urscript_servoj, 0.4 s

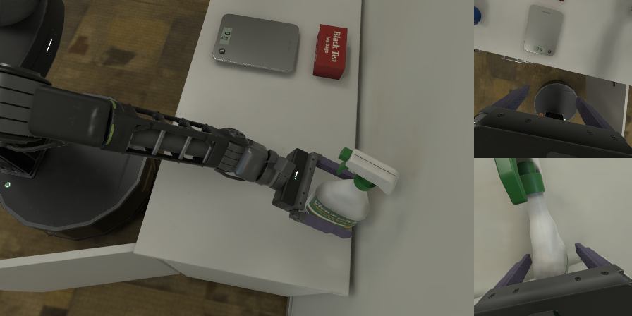R joints 3 76 5 54 23 -33 -43, 897 -191 820, 95 -15 -26, -16 -99 0, 104. L joints -25 7 -5 102 -19 79 25, 438 147 1033, 0 0 -100, 0 -100 0, 110. Torso joints 484. Camera 694 -406 1438, -4 40 -91, 98 18 3
servoj([0.0531, 1.3279, 0.0887, 0.9501, 0.4083, -0.5692, -0.7497]) # right
rq_move(14) # right
servoj([-0.4420, 0.1167, -0.0944, 1.7764, -0.3229, 1.3820, 0.4306]) # left
rq_move(0) # left
set_torso([0.484])

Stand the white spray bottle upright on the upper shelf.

servoj([0.0525, 1.3278, 0.0879, 0.9503, 0.4111, -0.5681, -0.7517]) # right
rq_move(111) # right
